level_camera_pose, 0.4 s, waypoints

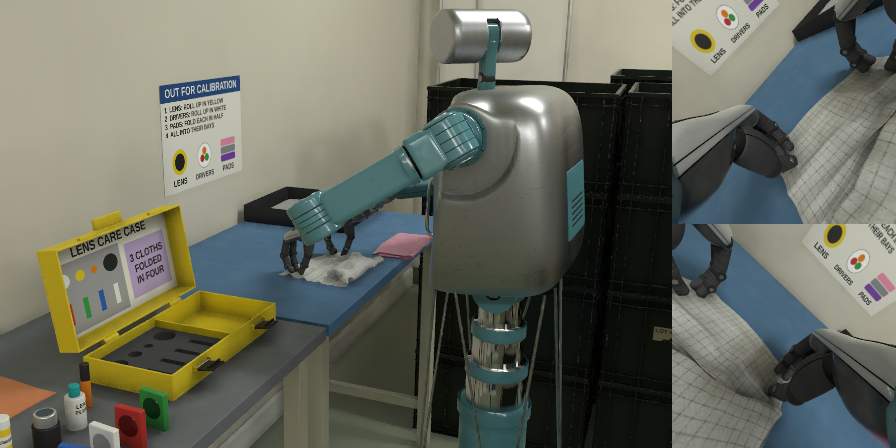R 10 625 2045, -9 100 0, -90 -8 43, 16, tips 15 30 125, 21 61 125, 4 61 125. L -92 626 1890, -3 100 8, 75 8 -66, 7, tips 15 -38 124, 21 -59 125, 4 -60 125. Base. Camera 1462, 0 26 97, 100 -1 0
R502656761491600500410492543016t500500500i500500500m500500500 L477656722497600508575508434007t500500500i500500500m500500500 B500500500

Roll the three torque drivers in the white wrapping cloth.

R502652761491600500410492543021t501498500i500503500m500503500 L477652722498600507575506434020t499508500i500495500m500496500
